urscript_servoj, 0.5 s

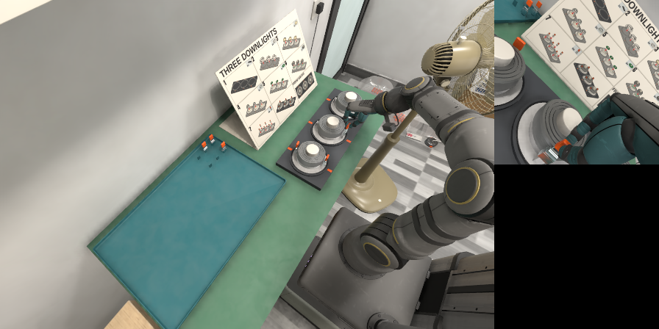R joints 16 -6 -50 116 38 54 -83, 291 -290 96, 5 -1 -100, 100 -6 5, 0, tips 14 31 104, 14 45 105, 6 37 53. Torso joints 481. Base. Camera 238 287 688, 34 -38 -86, -80 -60 -5
servoj([0.2742, -0.1071, -0.8802, 2.0308, 0.6693, 0.9419, -1.4415])
rq_move(255)
set_thumb([0.014, 0.031, 0.104])
set_index([0.014, 0.045, 0.105])
set_middle([0.006, 0.037, 0.053])
set_torso([0.481])
set_base([0.000, 0.000, 0.0000])

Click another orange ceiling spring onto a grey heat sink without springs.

servoj([0.2702, -0.0624, -0.8978, 2.0120, 0.7077, 0.9770, -1.4965])
rq_move(254)
set_thumb([0.016, 0.041, 0.101])
set_index([0.015, 0.035, 0.102])
